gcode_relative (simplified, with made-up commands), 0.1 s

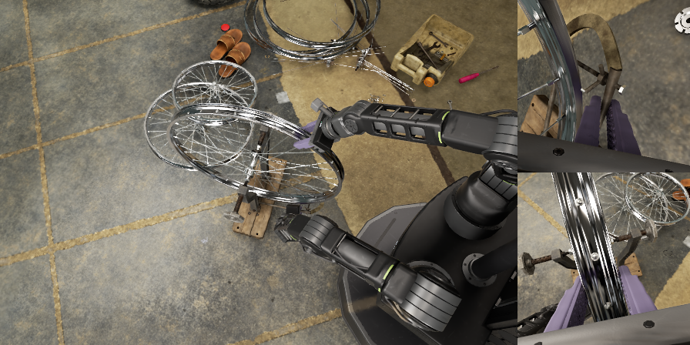R 570 -9 646, 54 12 -83, 30 -95 6, 40. L 536 29 122, 18 -55 -81, -49 67 -56, 11. Camera 240 501 1783, 29 -28 -92, -78 -63 -6

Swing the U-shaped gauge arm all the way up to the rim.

T1 G91 G1 X0.0 Y0.0 Z0.0 A0.0 B0.0 C0.0 S0.1
T2 G91 G1 X0.8 Y0.3 Z0.4 A0.0 B0.4 C-0.1 S0.0
